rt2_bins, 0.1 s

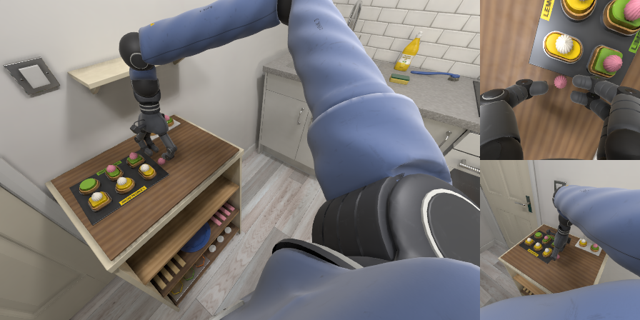R 724 -157 52, -8 18 -98, 92 40 0, 38, tips 0 -31 159, 15 29 160, -15 29 160. Base. Camera 119 -57 563, 54 -45 -71, -64 -77 0

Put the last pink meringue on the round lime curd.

0 129 128 123 128 128 128 209 128 128 128 128 128 128 128 128 128 128 128 128
